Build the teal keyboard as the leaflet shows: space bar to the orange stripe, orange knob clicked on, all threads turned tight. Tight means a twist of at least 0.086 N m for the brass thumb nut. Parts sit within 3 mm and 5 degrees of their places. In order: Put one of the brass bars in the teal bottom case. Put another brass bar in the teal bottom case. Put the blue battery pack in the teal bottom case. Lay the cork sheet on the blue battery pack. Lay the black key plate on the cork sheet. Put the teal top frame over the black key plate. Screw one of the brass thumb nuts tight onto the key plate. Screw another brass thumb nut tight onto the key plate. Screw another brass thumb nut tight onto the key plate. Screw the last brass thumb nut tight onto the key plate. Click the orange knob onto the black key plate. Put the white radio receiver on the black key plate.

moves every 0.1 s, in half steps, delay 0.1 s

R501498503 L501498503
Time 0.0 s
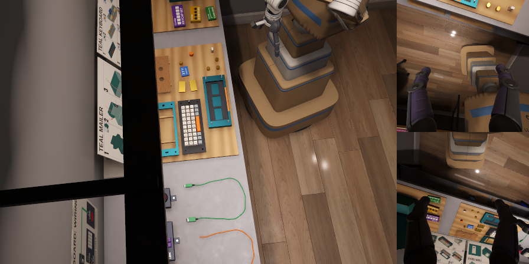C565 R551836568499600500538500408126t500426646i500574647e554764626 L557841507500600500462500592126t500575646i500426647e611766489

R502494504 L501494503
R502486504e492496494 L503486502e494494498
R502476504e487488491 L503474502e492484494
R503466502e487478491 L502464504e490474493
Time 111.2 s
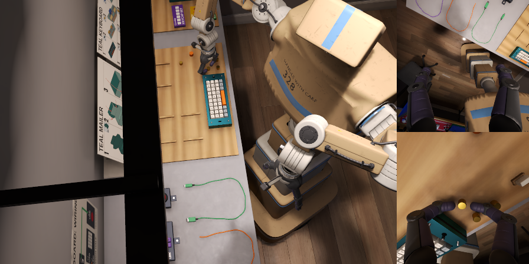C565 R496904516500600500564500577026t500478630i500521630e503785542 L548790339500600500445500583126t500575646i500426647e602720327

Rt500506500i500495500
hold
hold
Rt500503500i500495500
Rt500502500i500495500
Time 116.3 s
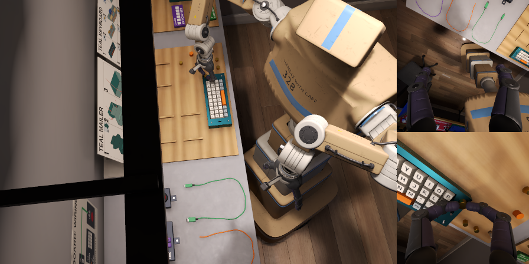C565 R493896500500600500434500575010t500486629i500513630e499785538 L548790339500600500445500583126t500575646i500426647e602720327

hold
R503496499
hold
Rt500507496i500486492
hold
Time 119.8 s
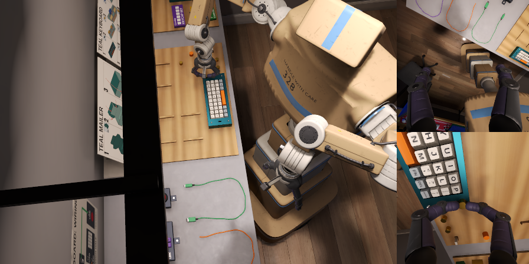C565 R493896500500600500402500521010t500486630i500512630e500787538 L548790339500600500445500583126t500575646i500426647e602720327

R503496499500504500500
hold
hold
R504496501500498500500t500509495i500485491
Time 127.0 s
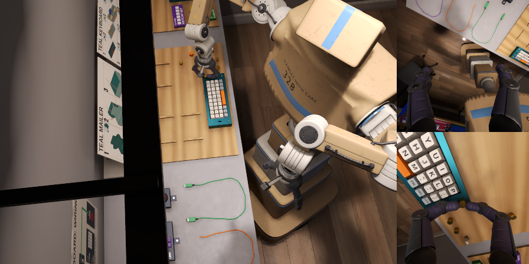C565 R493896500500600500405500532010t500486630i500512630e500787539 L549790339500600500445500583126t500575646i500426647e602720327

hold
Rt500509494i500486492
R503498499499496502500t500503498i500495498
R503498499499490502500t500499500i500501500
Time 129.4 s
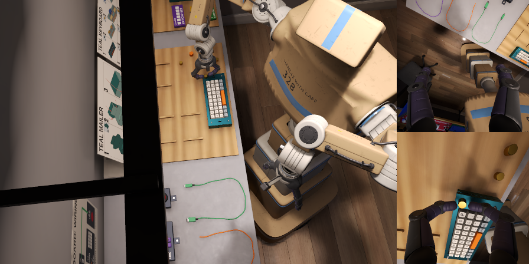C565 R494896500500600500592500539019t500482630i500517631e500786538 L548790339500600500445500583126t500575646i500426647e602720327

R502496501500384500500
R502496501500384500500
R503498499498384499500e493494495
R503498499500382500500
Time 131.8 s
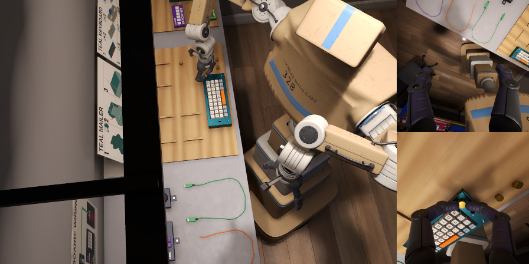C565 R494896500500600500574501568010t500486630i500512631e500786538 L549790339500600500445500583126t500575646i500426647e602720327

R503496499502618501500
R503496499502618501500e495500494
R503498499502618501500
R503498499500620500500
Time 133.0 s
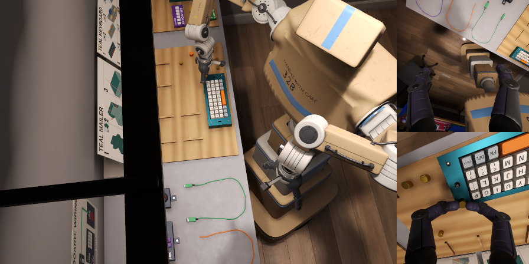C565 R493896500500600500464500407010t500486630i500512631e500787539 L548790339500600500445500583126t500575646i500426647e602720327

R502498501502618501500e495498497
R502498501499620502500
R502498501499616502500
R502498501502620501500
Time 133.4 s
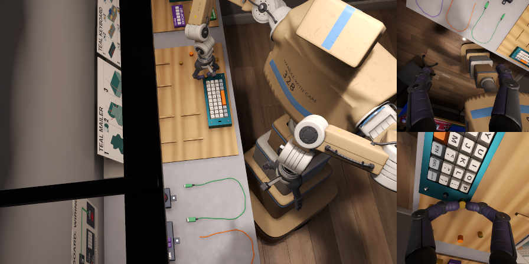C565 R493896500500600499405499469010t500486630i500512631e500786538 L548790339500600500445500583126t500575646i500426647e602720327

R503498499502612501500
R503498499500570500500
R503498499500526500500
hold
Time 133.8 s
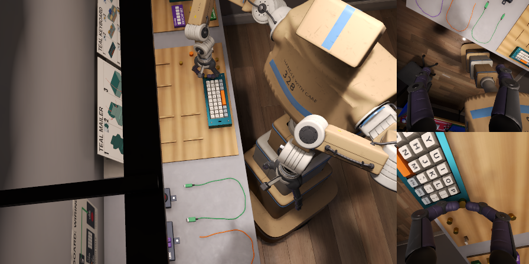C565 R493896500500600500405500532010t500486630i500512631e500787539 L548790339500600500445500583126t500575646i500426647e602720327

hold
Rt500509495i500486492
R503498499499496502500t500503498i500495497
R503498499499490502500t500499500i500501500
R503498499500478500500t500497500i500503500
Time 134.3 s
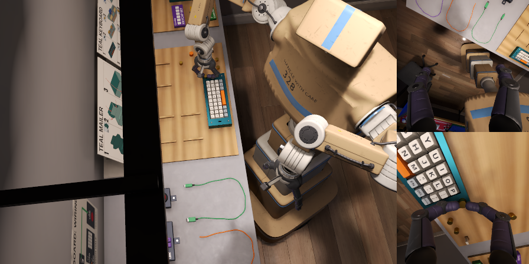C565 R493896500500600500405500532010t500486630i500512631e500787539 L548790339500600500445500583126t500575646i500426647e602720327

R503498499500440500500t500495500i500505500
R501498498500404500500
R503496499500388500500t500498500
R503496499500384500500
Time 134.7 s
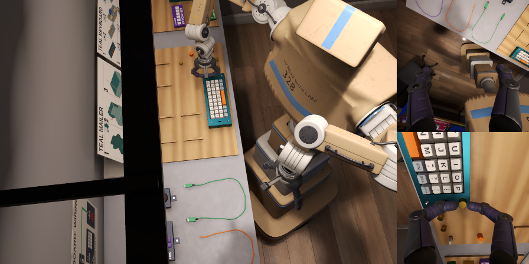C565 R493896500499600500401499489018t500481630i500516631e500787539 L548790339500600500445500583126t500575646i500426647e602720327

R504496498501384498500
R504498498501382498500
R503498499498380499500e493494495
R503498499498382499500
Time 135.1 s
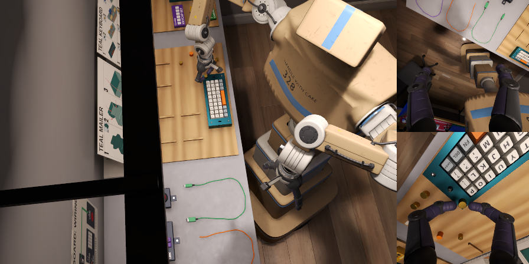C565 R493896500500600500445500417020t500481630i500517631e500787538 L548790339500600500445500583126t500575646i500426647e602720327

R503496499500384500500
R504496501500384500500
R504496501500382500500
R503498499500384500500
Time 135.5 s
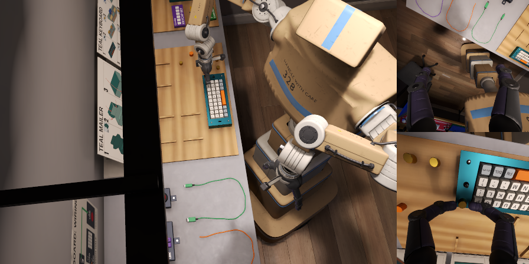C565 R493896500500600500530500405020t500481630i500517631e500786538 L548790339500600500445500583126t500575646i500426647e602720327

R503498499500382500500
R503496499500382500500
R504496501500380500500
R503498502500382500500
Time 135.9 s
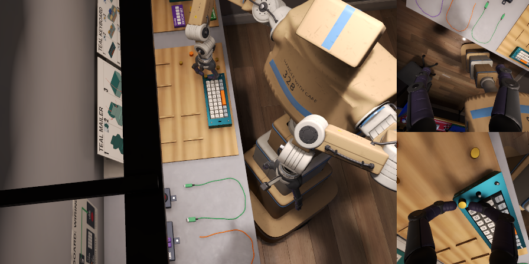C565 R494896500500600500593500462020t500481630i500517631e500786538 L548790339500600500445500583126t500575646i500426647e602720327

R502498501500382500500
R502496501500382500500
R503496499500380500500
R503496499500384500500
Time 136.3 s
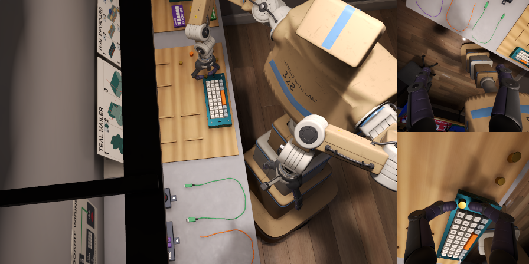C565 R494896500500600500587500548020t500481630i500517631e500786538 L548790339500600500445500583126t500575646i500426647e602720327

R502498501500382500500e495496497
R502498501500384500500
R501496498500386500500
R503496499501382498500
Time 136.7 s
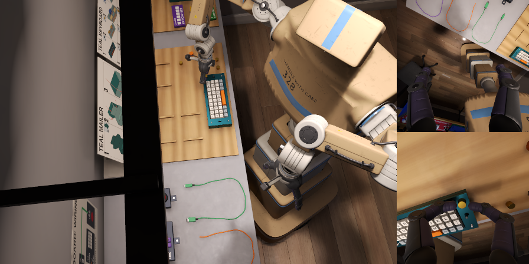C565 R493896500499600500518500598020t500481630i500517631e499786538 L548790339500600500445500583126t500575646i500426647e602720327

R503498499498384499500
R501498498498390499500
R502496501500432500500
R501496498500476500500
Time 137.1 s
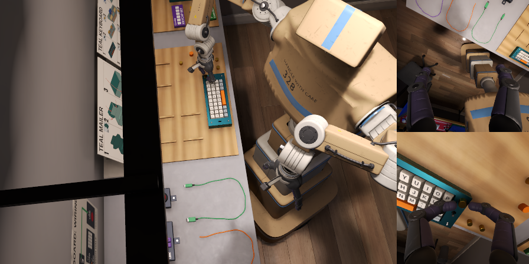C565 R493896500500600500437500578020t500481630i500517631e499786538 L548790339500600500445500583126t500575646i500426647e602720327

hold
R503498499
Rt500506500i500495500
hold
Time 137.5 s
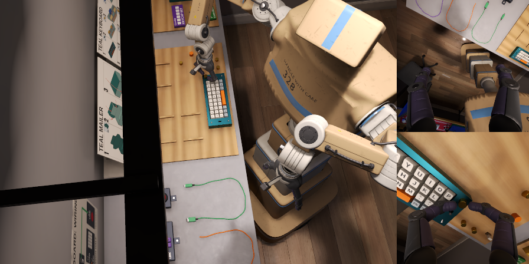C565 R493896500500600500429500570020t500481630i500517631e499786538 L548790339500600500445500583126t500575646i500426647e602720327

R503496499500502500500t500506500i500495500
Rt500499500i500495500
R502496501500512500500t500501498i500495497
R502496501502550501500t500507495i500487492
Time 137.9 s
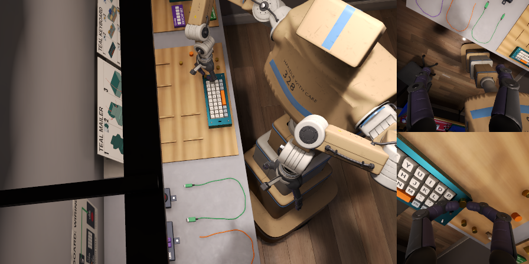C565 R493896500500600500430500572012t500485630i500513632e499786538 L549790339500600500445500583126t500575646i500426647e602720327

R503498499502588501500t500513492i500482487
R504498498501606503500t500512493i500484490
R503496499499610502500t500513493i500482489
R503496499500610500500i500481488
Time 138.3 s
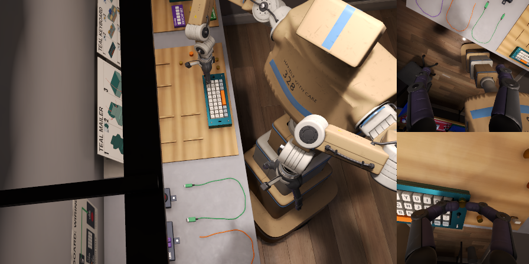C565 R494896500500600500489500599010t500486630i500512630e500786538 L549790339500600500445500583126t500575646i500426647e602720327

R503496499502610501500t500514492i500480488
R503496499502610501500t500514491i500479486e495498497
R503496499502608501500
R503498499502612501500
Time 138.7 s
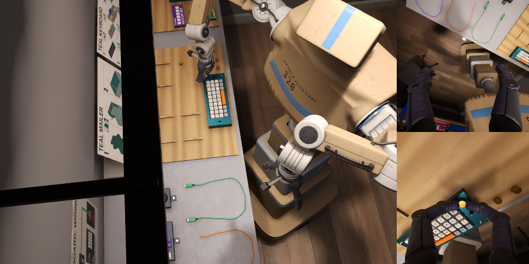C565 R494896500500600500566500576010t500486630i500512631e500786538 L548790339500600500445500583126t500575646i500426647e602720327

R503498499499612502500
R503498499499610502500
R503498499502610501500
R503498499502610501500
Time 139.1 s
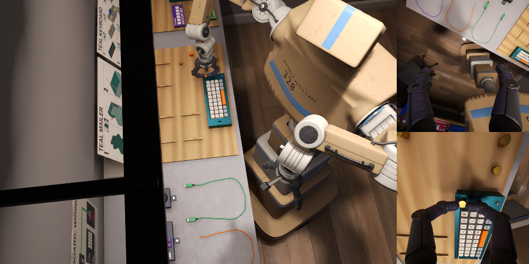C565 R494896500499600499600501502010t500486630i500512631e500786539 L549790339500600500445500583126t500575646i500426647e602720327

R503498499500610500500
R503498499500610500500
R503498499500608500500
R503498499500592500500
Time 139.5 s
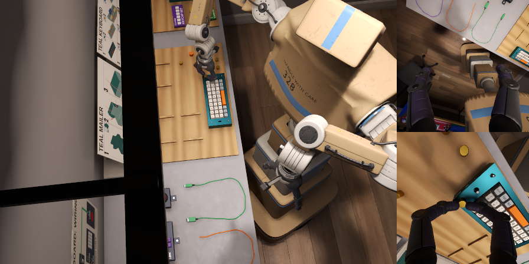C565 R493896499500600500569500427010t500486630i500512631e500787538 L548790339500600500445500583126t500575646i500426647e602720327

R503498499500580500500
R504498501500572500500e495498494
R504498501502570501500
R503498499502570501500
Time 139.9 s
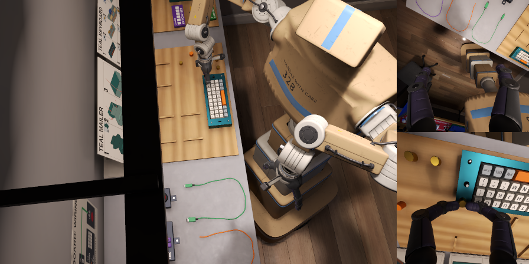C565 R493896500500600500516500401010t500486630i500512631e500786538 L548790339500600500445500583126t500575646i500426647e602720327

R503498499500570500500
R503498499499572502500
R503498499499568502500
R503498499500552500500
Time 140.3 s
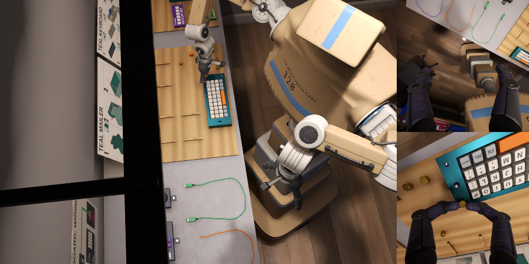C565 R493896500500600500464500407010t500486630i500512631e500786538 L549790339500600500445500583126t500575646i500426647e602720327

R503500499500534500500
R503500499500524500500
R502500501500524500500
R503498499500494500500
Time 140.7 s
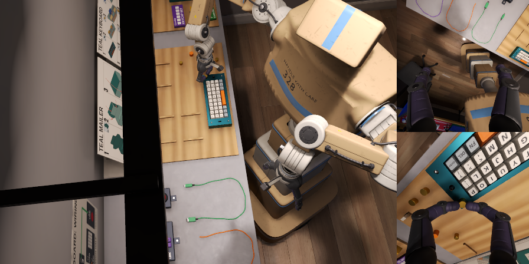C565 R493896500500600500441500419010t500486630i500512631e500786538 L548790339500600500445500583126t500575646i500426647e602720327

hold
hold
hold
hold
R503498499500510500500
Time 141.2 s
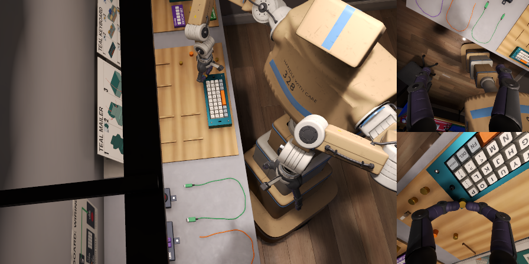C565 R493896500500600500445500417010t500486630i500512631e500786538 L548790339500600500445500583126t500575646i500426647e602720327

R503498499500520500500
R503498499499526502500
R502498501501526503500
R502498501502516501500
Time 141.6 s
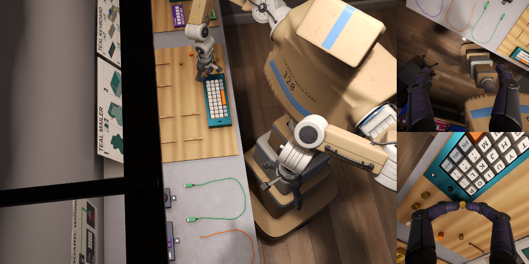C565 R493896500500600499433500426010t500486630i500512631e500786539 L548790339500600500445500583126t500575646i500426647e602720327

hold
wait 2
Rt500507496i500488494
Rt500499500i500499500
Rt500498500i500502500
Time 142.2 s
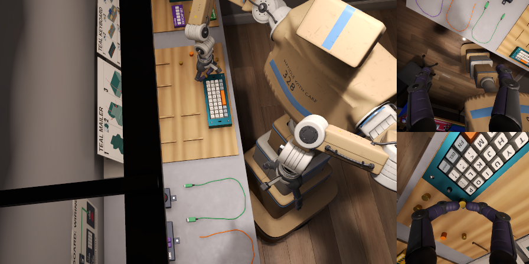C565 R493896500500600500430500429010t500486630i500512631e500786538 L549790339500600500445500583126t500575646i500426647e602720327

R503498499t500495500i500504500
Rt500492500i500510500
Rt500494500
Ri500506500
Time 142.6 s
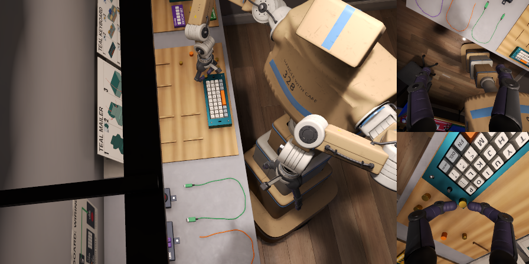C565 R493896500500600500429500429024t500479630i500519631e500787538 L548790339500600500445500583126t500575646i500426647e602720327

Ri500502500
hold
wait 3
R503484502500496500500
R505462503500490500500
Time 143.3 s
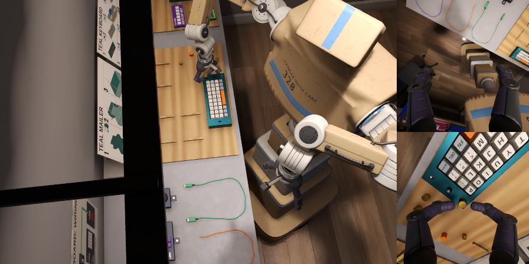C565 R493896500500600500429500429027t500478630i500522631e500787538 L548790339500600500445500583126t500575646i500426647e602720327

R508456506500470500500
R512470511500442500500
R516486516500424500500
R516494519500416500500
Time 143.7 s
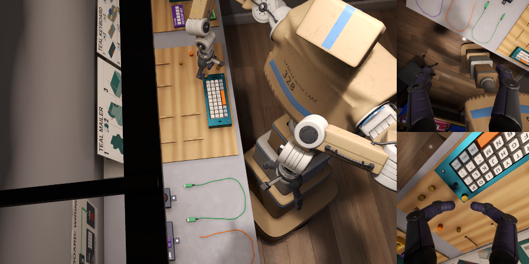C565 R495889501500600500448500414027t500478630i500521631e502782542 L549790339500600500445500583126t500575646i500426647e602720327

R516498519500414500500
R518498517500414500500
R518496517500414500500
R518496517500414500500
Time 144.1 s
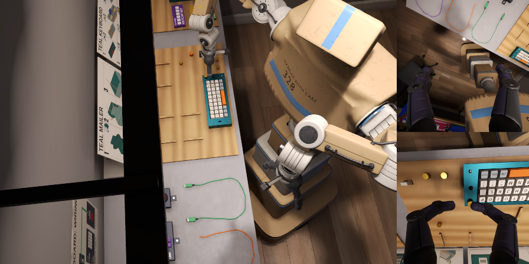C565 R498889505499600500509500400027t500478630i500522631e505780544 L548790339500600500445500583126t500575646i500426647e602720327

R518498517501414498500
R515498517501416498500
R518496517500414500500
R518496517498414499500
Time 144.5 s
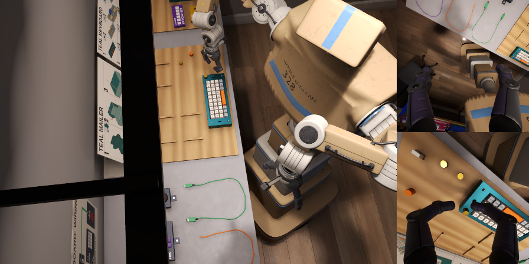C565 R501889509500600501567501426027t500478630i500522631e507777546 L549790339500600500445500583126t500575646i500426647e602720327

R516496519500414500500
R518498517500414500500
R518498517500416500500
R516498519500414500500
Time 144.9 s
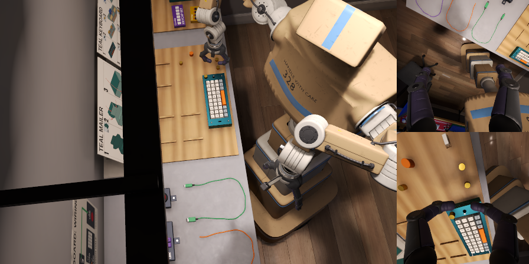C565 R504888513500600500598500482027t500478630i500522631e509775547 L549790339500600500445500583126t500575646i500426647e602720327

R516506516500420500500
R514522515500430500500
R510536510500448500500
R507540505500476500500
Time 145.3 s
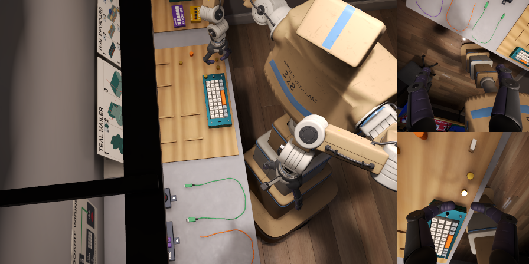C565 R507891516499600500591500540027t500478630i500522631e510774548 L549790339500600500445500583126t500575646i500426647e602720327

R504530501
R504512501
hold
hold
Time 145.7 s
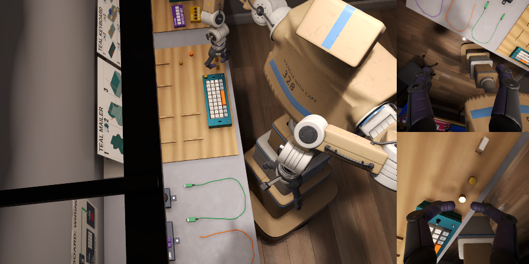C565 R508898517500600500587500550027t500478630i500522631e508779546 L548790339500600500445500583126t500575646i500426647e602720327

hold
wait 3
R503498499
R503502499
R504506498
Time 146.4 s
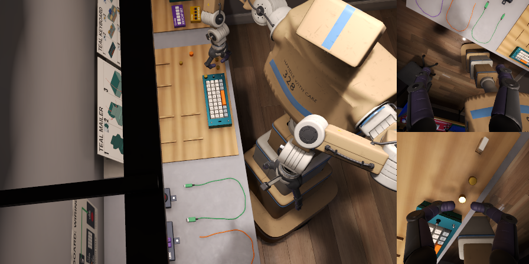C565 R508898517499600500587500550027t500478630i500522631e508779546 L548790339500600500445500583126t500575646i500426647e602720327

R502508497
R501508498
R503506499
R504506501
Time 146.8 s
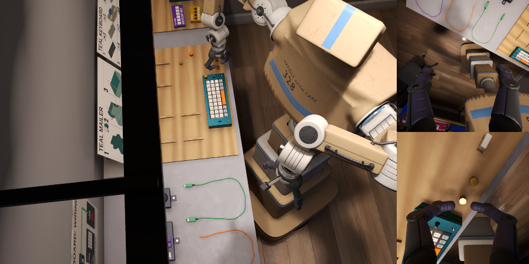C565 R507900517500600500587500550027t500478630i500521631e507781545 L548790339500600500445500583126t500575646i500426647e602720327

R504506501
R503508499
R501508498
R503506499
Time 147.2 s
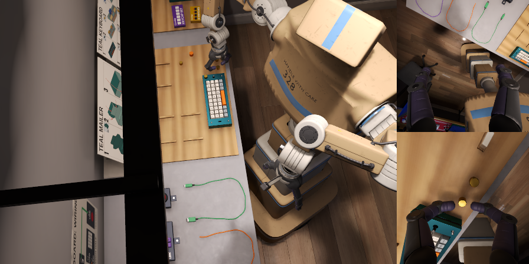C565 R508903517500600500587500550027t500478630i500522631e507783545 L549790339500600500445500583126t500575646i500426647e602720327

R503506499
R502504501
hold
R503498499
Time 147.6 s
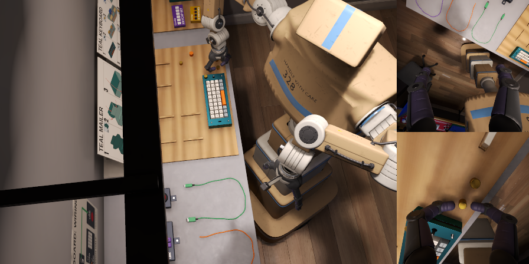C565 R508904517499600500587500550027t500478630i500522631e506784544 L548790339500600500445500583126t500575646i500426647e602720327

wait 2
Rt500506500i500495499
hold
Ri500495500
Rt500503500i500495500
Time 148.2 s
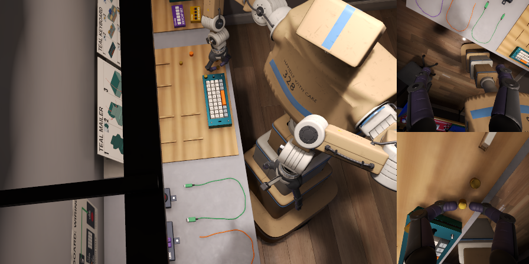C565 R508904517500600500587500550018t500483630i500518630e506784544 L548790339500600500445500583126t500575646i500426647e602720327

Ri500495500
Rt500502500i500495500
Rt500498500i500499500
Rt500502498i500495497
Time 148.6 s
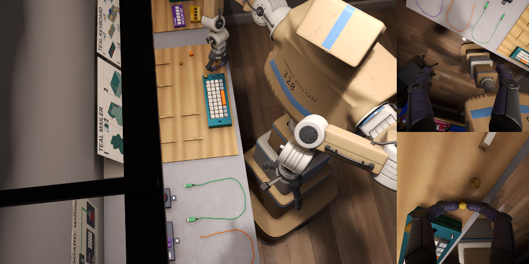C565 R508904517500600500587500550013t500484630i500514631e506784544 L549790339500600500445500583126t500575646i500426647e602720327

Rt500505496i500490494
Rt500508495i500487492
Ri500489494
Rt500509496i500488494
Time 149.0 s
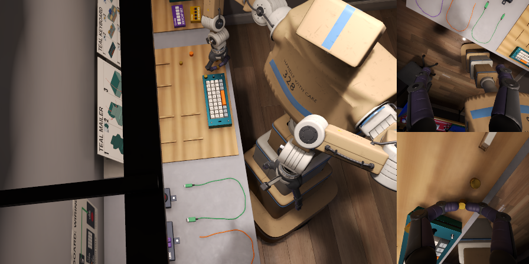C565 R508904517500600500587500550010t500485629i500512629e506784544 L548790339500600500445500583126t500575646i500426647e602720327

hold
hold
Ri500487493
R503490499
